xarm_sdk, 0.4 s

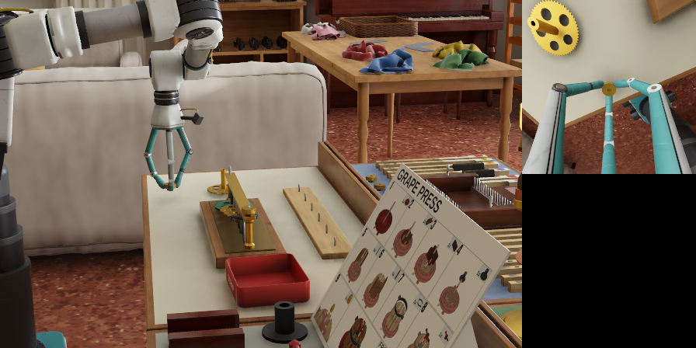R 430 80 38, 0 0 -100, -91 -41 0, 22, tips 0 -17 199, 15 8 199, -15 9 199. Camera 84 -1965 616, 26 93 -26, 96 -28 -2
arm.set_servo_cartesian([430.4, 80.2, 37.5, 179.7, 0.0, -65.6])
arm.set_gripper_position(105)
arm.move_thumb(0.0, -17.3, 199.1)
arm.move_index(14.9, 8.4, 199.1)
arm.move_middle(-14.8, 8.6, 199.2)

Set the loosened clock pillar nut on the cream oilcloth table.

arm.set_servo_cartesian([429.1, 81.5, 15.7, 179.9, 0.0, -69.5])
arm.set_gripper_position(37)
arm.move_thumb(0.0, -14.0, 198.6)
arm.move_index(9.5, 6.7, 197.7)
arm.move_middle(-9.0, 5.2, 197.2)
